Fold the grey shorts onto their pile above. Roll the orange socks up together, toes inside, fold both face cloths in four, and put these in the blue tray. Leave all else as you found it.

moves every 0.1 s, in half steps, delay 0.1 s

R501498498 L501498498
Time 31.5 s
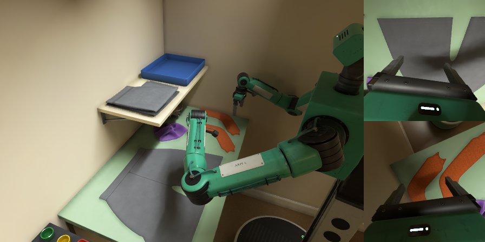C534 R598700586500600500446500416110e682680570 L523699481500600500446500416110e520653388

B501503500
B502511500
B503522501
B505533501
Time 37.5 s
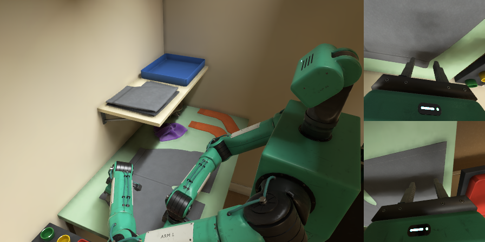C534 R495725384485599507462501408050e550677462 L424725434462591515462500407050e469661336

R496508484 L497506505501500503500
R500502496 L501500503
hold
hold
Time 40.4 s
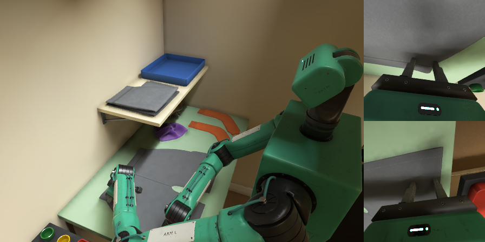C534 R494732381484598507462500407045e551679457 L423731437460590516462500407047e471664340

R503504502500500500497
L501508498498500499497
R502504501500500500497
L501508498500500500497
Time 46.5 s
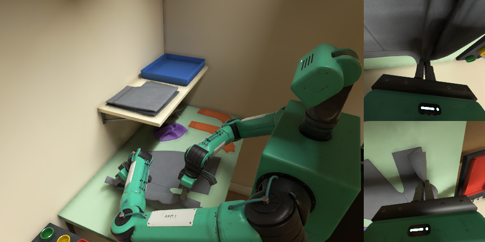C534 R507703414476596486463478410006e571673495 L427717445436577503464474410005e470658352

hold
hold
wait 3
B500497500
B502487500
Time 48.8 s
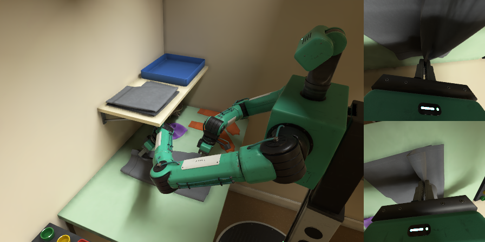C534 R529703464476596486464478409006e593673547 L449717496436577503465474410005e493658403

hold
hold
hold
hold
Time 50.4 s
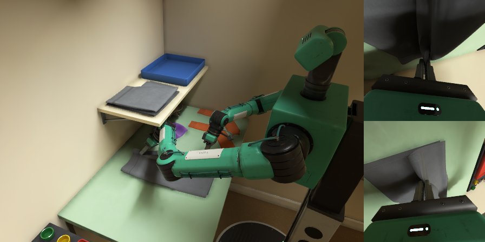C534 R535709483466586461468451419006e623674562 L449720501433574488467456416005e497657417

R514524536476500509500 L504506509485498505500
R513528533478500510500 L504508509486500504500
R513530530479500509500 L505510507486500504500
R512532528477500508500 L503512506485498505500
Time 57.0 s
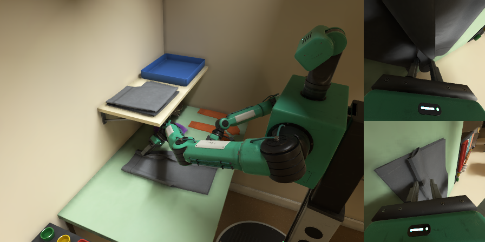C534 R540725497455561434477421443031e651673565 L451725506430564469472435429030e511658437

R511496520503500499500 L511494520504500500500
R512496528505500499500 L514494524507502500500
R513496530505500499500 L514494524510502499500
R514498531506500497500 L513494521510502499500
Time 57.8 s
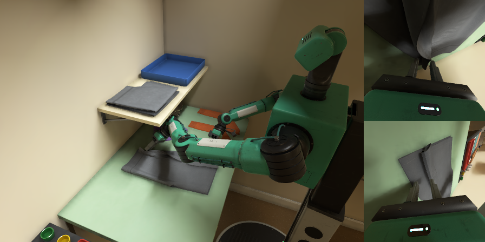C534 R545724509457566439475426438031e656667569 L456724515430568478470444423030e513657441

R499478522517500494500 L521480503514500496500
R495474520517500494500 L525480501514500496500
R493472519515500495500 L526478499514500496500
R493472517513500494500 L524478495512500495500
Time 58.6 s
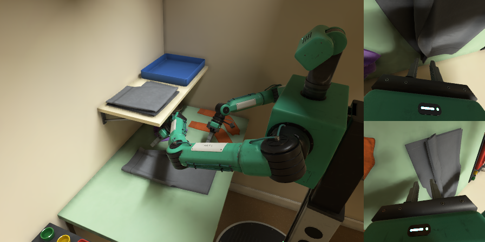C534 R543716518463580452470441425031e652661573 L464717517433574490467459415030e505657431

hold
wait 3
R500498496
hold
hold
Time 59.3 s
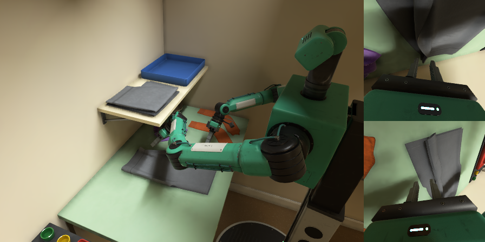C534 R543715518463580453470441425031e651661573 L464717517433574490467459415030e505657431

hold
R500496493504494500540 L503498483501506498540
R496496486508488502540 L505498464500510496540
R493494480511482502540 L506498441500514493540
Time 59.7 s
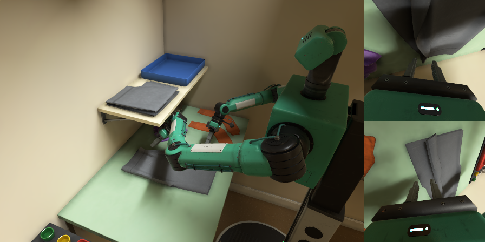C534 R543715517464581453472443423043e651661573 L465717515434574492464459416051e504657429

R492494474513476501527 L508498431501518491500
R491494472516474500500 L509498424499522490500e458498409
R491496472516472500500 L509498424499522490500e461492408
R491496472516472500500 L510498427499522490500
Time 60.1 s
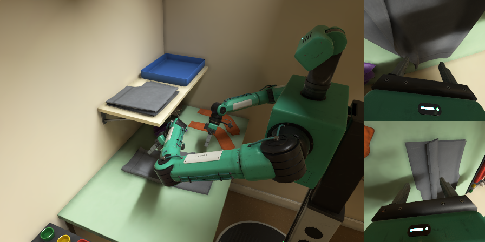C534 R541714512471585456487451414081e644662573 L466717501438579501450462422080e495658411

R493498473516472500500 L510500427499522490500
R491496472518472501500 L509500432499522490500
R491498472518472501500 L510500434499522490500
R491498472516472500500 L512500440500524488500
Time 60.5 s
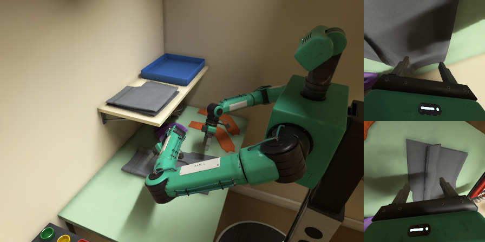C534 R538714507479590461506462408081e634663572 L468717486445583510436465432080e489657391

R491498472516472500500e445494491 L513500445500524488500
R491498472518472501500 L514498452499522490500
R490498473518472501500 L512498459499522490500
R490498473516472500500 L514500464500522488500
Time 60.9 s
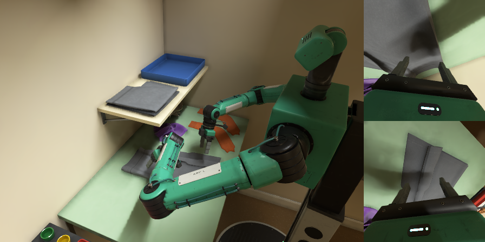C534 R536714501486594469525473407081e623662570 L471717475454587518422470444080e487654375

R491498472516472500500 L515500470500524488500
R491498472513470501500 L517500475497526489500e496480467
R490500469512470500500 L518500480496528491500e494478474
R488500468511472502500 L519500483496530491500
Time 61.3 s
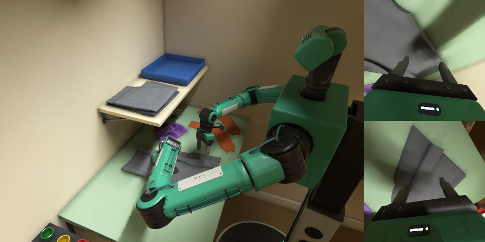C534 R534714495492597477545483412081e612662567 L474717469465590525411476460080e487651365

R489502466509472501500 L519502483496530491500
R488500465509472501500 L519502483496530491500
R486502464510470499500 L517504482494530490500
R483504465512470500500 L518504485495532488500
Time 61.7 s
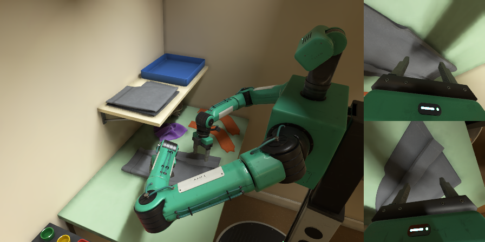C534 R531715488496598483563489423081e602661563 L477718466477593528403482482080e486647360

R485506466511472502500 L518504485497532489500
R488506468509472501500 L517504487496530491500
R489506471509470501500 L516502488496530491500
R489508475509470501500 L514502492494532490500
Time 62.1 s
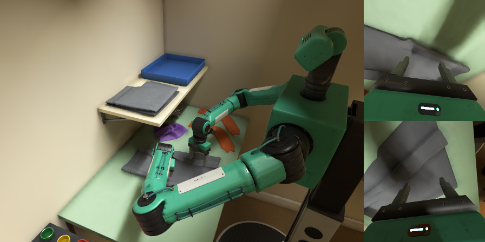C534 R527716481499599490578494438081e592660557 L481719463491595529401489505080e486645357

R491512479509472501500 L511502493494532490500
R494512483511472502500 L510502494496530491500e494490510
R498516487511472502500 L507500495496528491500
R500532493507480500500 L505498499497522494500
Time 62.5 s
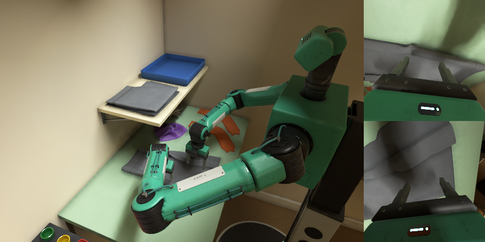C534 R525719477500600497590499456081e584659551 L482720461504596526404497528080e486643357

R501546498504488500500 L504498500498514496500
R503544502e501510491
R502532504 L502498501500502500500
R505516507500500500500
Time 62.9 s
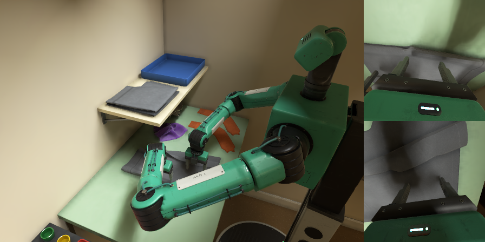C534 R525728476500600501593500463081e583661548 L483720461509597524407500536080e485642358

R508504514
R511498525
R516498532
R517498535
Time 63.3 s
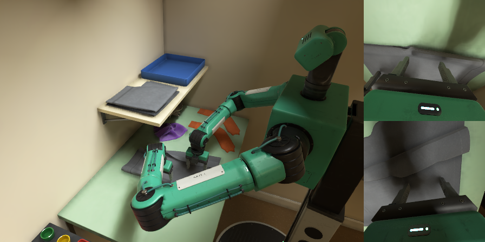C534 R526729480500600500593500463081e585661550 L482720461509597524407500537080e485642358

R517498535
R515498534
R515498534
R517498535
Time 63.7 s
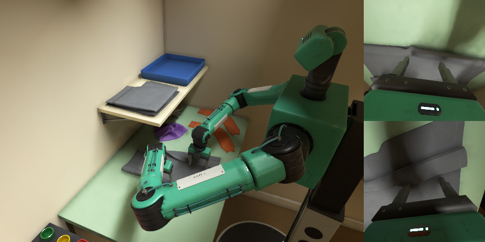C534 R529729487500600500593500463081e590660555 L483720461509597524407500537080e485642358

R517498535
R515498534
R515498534
R515498534
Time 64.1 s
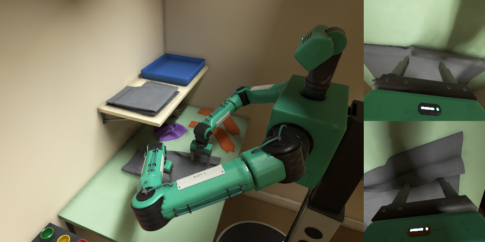C534 R532729495500600500593500463081e595658560 L483720461509597524407500537080e485642358

R517498535
R517496535
R515496534
R515496534
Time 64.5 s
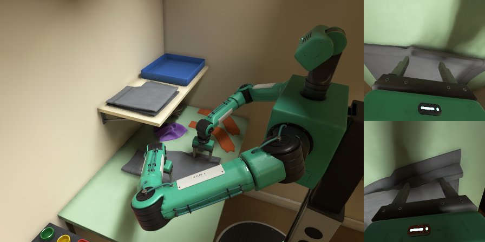C534 R535729502500600500593500463081e601657565 L483720461509597524407500537080e485642358

R515496534 L503498499
R515494534e520484518
R512490532
R507484532
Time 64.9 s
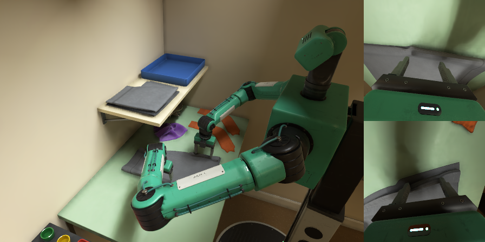C534 R538728510500600500593500463081e606654569 L483720461509597524407500537080e485642358

R504480530
R499476530
R497474526
R498480520
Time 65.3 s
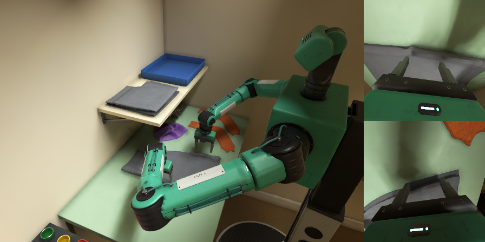C534 R538724516500600500593500463081e610651572 L483720461509597524407500537080e485642358

R500486512
R501492505
hold
hold
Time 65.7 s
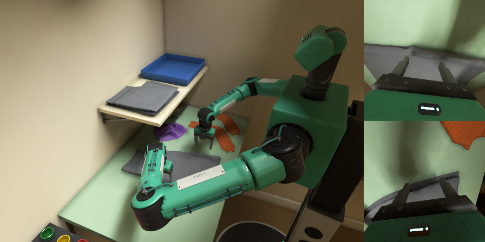C534 R538721518500600500593500463081e611649573 L483720461509597524407500537080e485642358

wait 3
R502500501
hold
hold
R503498499
hold
R501498498
R493498489497500501500
R482498478496500502500 L502500501
R470500469494500503500 L502500504
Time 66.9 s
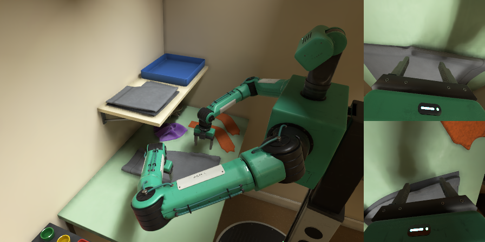C534 R537722518500600500593500463081e610649573 L483720461509597524407500537080e485642358

R457500462491500504500 L502502504
R450500462488500505500 L502504504
R446502466488500505500 L505504503
R443502474490500506500 L504504505
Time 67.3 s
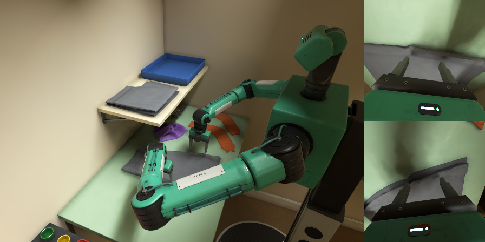C534 R528722511498600493593499463081e604652569 L483721462509597524407500537080e485642359

R441502482490500506500 L504506505
R439504490490500506500e463504476 L504508505
R439508497493500505500 L506510506
R438510504494500503500 L506510506
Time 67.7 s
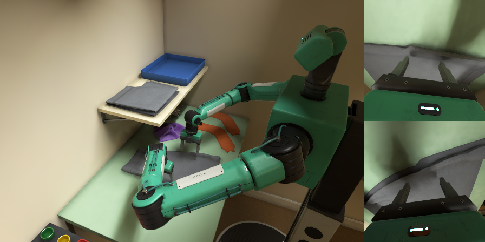C534 R515723506495599486593499463081e596654564 L483723463509597524407500537080e485643360

R443512507494500503500 L504512505
R457508507 L502510504
R473506507 L503506502
R488504505499500502500 L504504500
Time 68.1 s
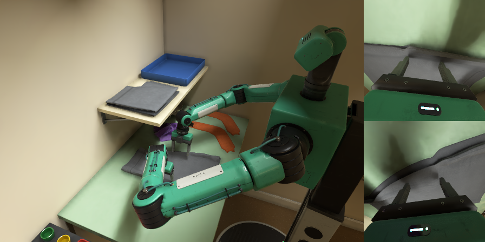C534 R503726508493598481593499463081e590655559 L484726464509597524407500537080e485645362

R497504501 L503504499
R502508501 L502508501
R502510501 L502510501
R503512499 L503512499
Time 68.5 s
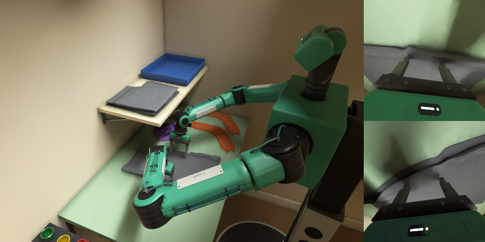C534 R501727508493598481593500463081e589656557 L484727464509597524407500537080e485646362

R503512499 L503510499500500500500
R503512499 L502510501
R502512501 L502510501
R502510501 L503510499
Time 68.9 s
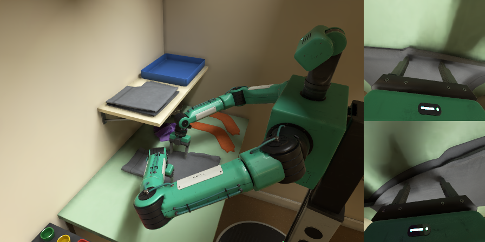C534 R501730508493598481593500463081e589657557 L484730464509597524407500537080e486647363

R503506499 L503506499
R503502499
L503502499
hold
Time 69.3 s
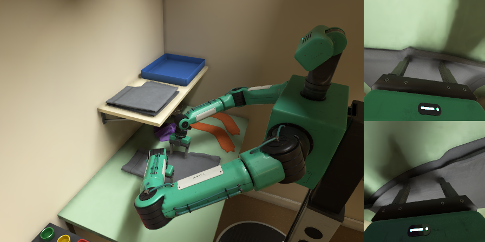C534 R501732508493598481593500463081e589658556 L484731464509597524407500537080e486648363

hold
R502502501 L503504499
R502504501
R503506499 L503506499
R503508499
hold
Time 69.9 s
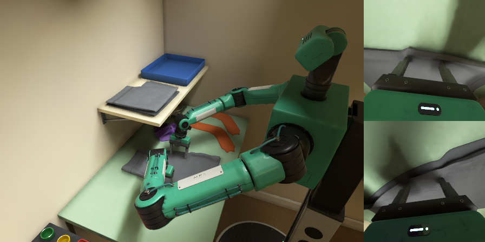C534 R501732508493598481593500463081e589658556 L484731464509597524407500537080e486648363

hold
R502508501500500500497 L503506499498500499497
hold
R504508500500500500497 L503506499500500500497
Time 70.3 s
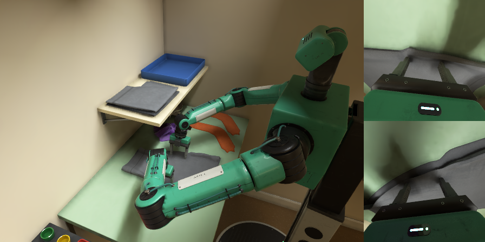C534 R501732508492598481593500463078e589658556 L484731464509597524407500537078e486648363

hold
R503508499500500500497 L503506499500500500497
hold
R503508499500500500497 L503506499498500499497
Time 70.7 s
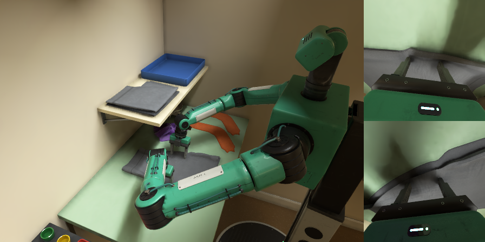C534 R501732508492598481593500463073e589658556 L484731464509597524407499537072e486648363

hold
R503508502500500500497 L503506499500500500497
hold
R503508499500500500497 L504506498500500500497
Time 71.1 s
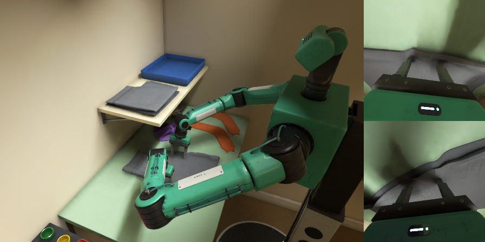C534 R501732508492598481593500463068e589658556 L484731464509597524407499537067e486648363

hold
R504508500500500500497 L503508499498500499497
hold
R502508501500500500497 L503506499500500500497
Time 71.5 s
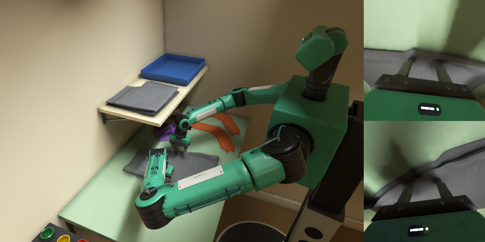C534 R501732508492598481593500463063e589658556 L484731464509597524407500537062e486648363

hold
R502508501500500500497 L504506498500500500497
hold
R504508500500500500497 L503508499498500499497
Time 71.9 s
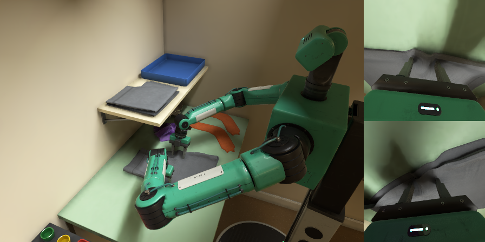C534 R501732508492598481593500464058e589658556 L484731464509597524407499537057e486648363

hold
R504508500500500500497 L501506498500500500497
hold
R502508501501502498497 L504506498498500499497
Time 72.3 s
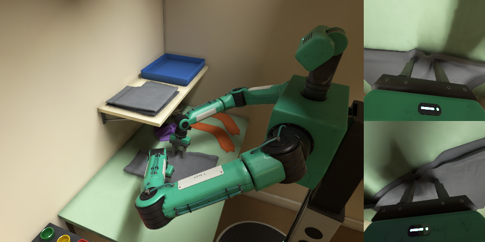C534 R501732508492598481593500464053e589658556 L484731464509597524407499537052e486648363

hold
R502508501500500500497 L503508499500500500497
hold
R504508500500500500497 L504506498500500500497
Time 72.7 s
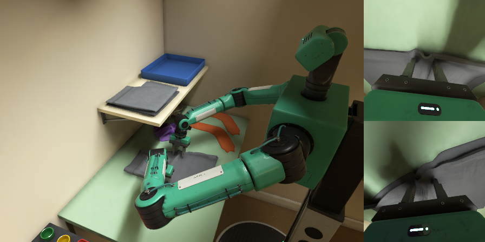C534 R501732508492598481593500463048e589658556 L484731465509597524407499537047e486648363

hold
R504508500500500500497 L501508498498500499497
hold
R504508500500500500497 L504506498498500499497
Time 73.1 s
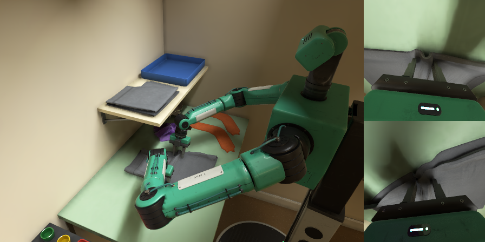C534 R501732508492598481593500463043e589658556 L484731465509597524407500537041e486648363

hold
R502508501501500498497 L504508498500500500497
hold
R503508499500500500497 L502508497500498500497
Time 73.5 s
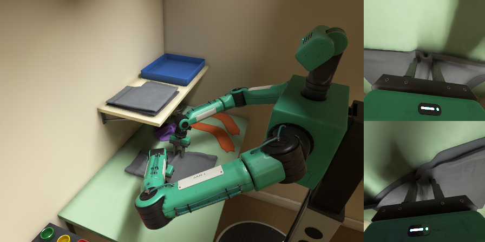C534 R501732508493598481593500463038e589658556 L484731464509597524407499537037e486648363

L501508498
R503508502500500500497 L503508499498500499497
hold
R502508501500500500497 L502508497498500499497
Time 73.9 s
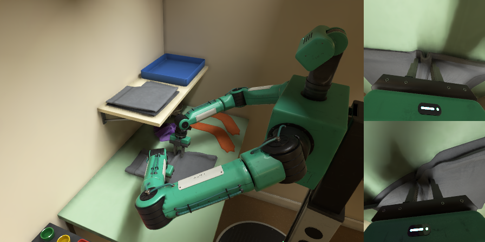C534 R501732508492598481593500463034e589658556 L484731465509597524407500537032e486648363

hold
R504508500500500500497 L502508497500500500497
hold
R503508499500500500497 L504508498498500499497
